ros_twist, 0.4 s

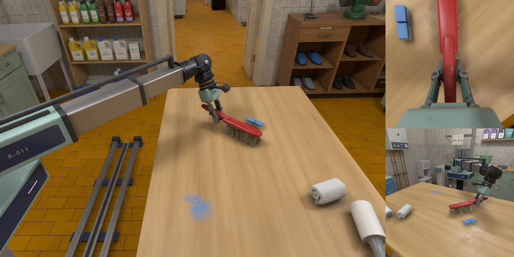R 744 474 43, 33 -29 -90, -67 -74 0, 20. Base. Camera 660 -365 611, -2 80 -59, 100 1 -3

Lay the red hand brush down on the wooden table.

twist: {linear: {x: -0.001, y: -0.001, z: -0.001}, angular: {x: 0.00, y: 0.01, z: -0.02}}
gripper: {position: 0.000}
cmd_vel: {linear: {x: 0.000, y: 0.000}, angular: {z: 0.000}}
